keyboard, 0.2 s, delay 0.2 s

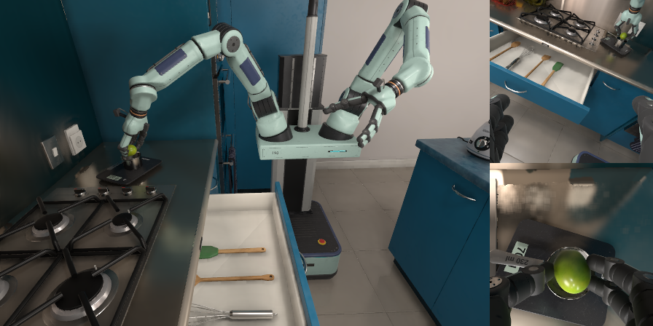R -477 422 957, -44 88 19, 19 -12 97, 39, tips 0 -32 176, 15 28 178, -15 31 178. L 337 291 840, -81 57 -17, -39 -30 87, 152, tips 0 92 177, 15 -91 178, -15 -91 178. Camera 681, -1 46 89, 100 2 0

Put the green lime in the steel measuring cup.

R> f1 z2 thumb 0 -4 0 index 0 3 0 middle 0 3 0
